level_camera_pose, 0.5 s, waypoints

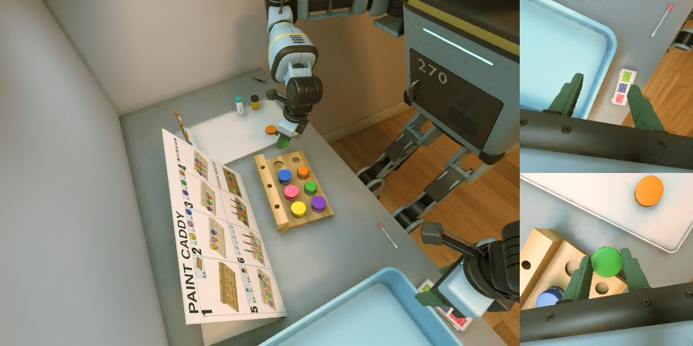R 22 618 580, -26 96 13, 44 0 90, 38. L 266 514 117, -8 99 11, 80 -1 60, 60. Base. Camera 683, -7 80 59, 100 8 0
R505654395474596513544500590038 L567628279492599511580499560060 B500500500

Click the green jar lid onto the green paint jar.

R520654368474596513544500590028 L566629279492599511580500560060 B501499500
